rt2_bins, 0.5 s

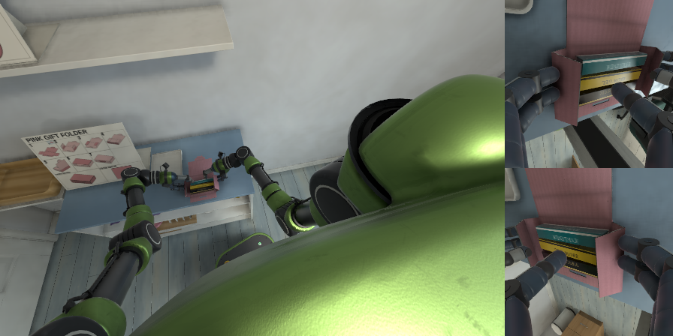R 520 -46 52, 17 51 -84, -26 -80 -54, 53, tips 0 -32 146, 12 38 147, -12 38 147. L 554 81 52, -16 -51 -85, -26 -81 53, 53, tips 0 32 146, 12 -38 147, -12 -38 147. Base. Camera 87 -32 893, 40 -23 -89, -51 -86 0

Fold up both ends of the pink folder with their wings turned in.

0 130 131 121 136 125 128 172 128 128 128 128 125 128 128 126 128 125 124 122 117 115 132 157 128 130 128 128 127 128 128 128 128 128 128 128
